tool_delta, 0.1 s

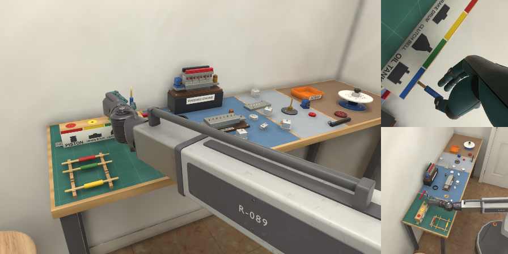R -191 363 798, 30 10 95, -95 5 30, 19, tips 15 31 121, 24 65 123, 6 65 123, -8 30 73, -17 31 64. Base. Camera 475, 2 48 88, 100 -4 0

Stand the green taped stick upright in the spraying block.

R499500471502507503501t500500500i500500500r500501503l500500504 B500500500
